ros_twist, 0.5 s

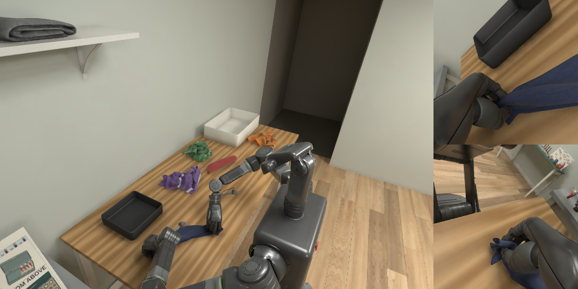R 354 -167 19, -2 3 -100, -52 85 3, 0, tips 15 50 120, 23 61 127, 2 58 126, -13 52 122, -27 53 109. L 523 107 19, 3 0 -100, -100 7 -3, 0, tips 16 -45 121, 19 -61 125, 3 -59 125, -13 -55 122, -28 -56 109. Base. Camera -58 650 1052, 41 -76 -50, -86 -50 5

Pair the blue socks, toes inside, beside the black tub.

right_twist: {linear: {x: 0.001, y: 0.001, z: -0.004}, angular: {x: 0.00, y: 0.00, z: 0.00}}
right_gripper: {position: 0.020}
right_thumb: {thumb_x: -0.009, thumb_y: -0.094, thumb_z: 0.037}
right_index: {index_x: 0.002, index_y: 0.048, index_z: 0.016}
right_middle: {middle_x: 0.001, middle_y: 0.032, middle_z: 0.009}
right_ring: {ring_x: 0.000, ring_y: 0.020, ring_z: 0.001}
right_little: {little_x: 0.000, little_y: 0.020, little_z: 0.000}
left_twist: {linear: {x: -0.001, y: 0.000, z: -0.002}, angular: {x: 0.00, y: 0.00, z: 0.00}}
left_gripper: {position: 0.016}
left_thumb: {thumb_x: -0.010, thumb_y: 0.090, thumb_z: 0.041}
left_index: {index_x: 0.002, index_y: -0.047, index_z: 0.021}
left_middle: {middle_x: -0.001, middle_y: -0.028, middle_z: 0.012}
left_ring: {ring_x: 0.000, ring_y: -0.014, ring_z: 0.000}
left_little: {little_x: 0.000, little_y: -0.014, little_z: 0.000}
cmd_vel: {linear: {x: 0.000, y: 0.000}, angular: {z: 0.000}}
